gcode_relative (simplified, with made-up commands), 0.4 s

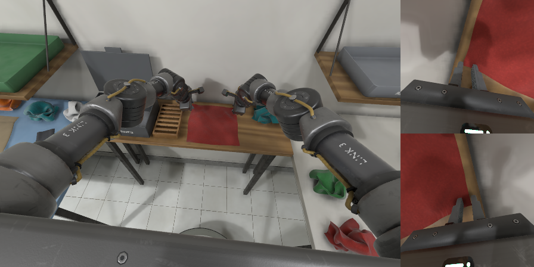R 770 -106 23, 47 13 -87, 88 -7 46, 20. L 770 119 22, 47 -19 -86, -88 -10 -46, 20. Base. Head 6 54. Camera 122 8 681, 58 6 -81, 10 -99 0

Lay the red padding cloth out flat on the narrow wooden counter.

T1 G91 G1 X-2.3 Y-2.6 Z16.4 A0.0 B0.0 C0.0 S20.9
T2 G91 G1 X-2.2 Y2.3 Z17.2 A0.0 B0.0 C0.0 S21.1
